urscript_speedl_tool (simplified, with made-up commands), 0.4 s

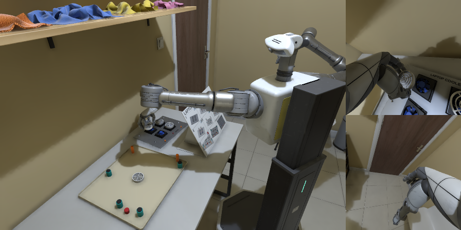R 782 457 1490, 0 100 0, -46 0 89, 104, tips 9 -10 133, 25 112 135, 7 113 135, -11 113 131. L -200 738 1178, 0 100 0, 94 0 34, 52, tips 13 -16 134, 26 -85 135, 7 -85 135, -11 -47 60. Base. Camera 819, -2 49 87, 100 5 0

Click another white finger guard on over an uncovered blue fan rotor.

right: speedl(in_tool([-0.001, 0.000, 0.000, 0.00, 0.00, 0.00]), a=5)
right: rq_move(0)
right: set_thumb([0.000, 0.000, 0.000])
right: set_index([0.000, 0.000, 0.000])
right: set_middle([0.000, 0.000, 0.000])
right: set_ring([0.000, 0.000, 0.000])
left: speedl(in_tool([0.071, 0.052, 0.041, 0.00, -0.01, -0.03]), a=5)
left: rq_move(163)
left: set_thumb([0.000, -0.002, 0.000])
left: set_index([0.000, 0.000, 0.000])
left: set_middle([0.000, 0.000, 0.000])
left: set_ring([0.000, 0.000, 0.000])
set_base([0.000, 0.000, 0.000])
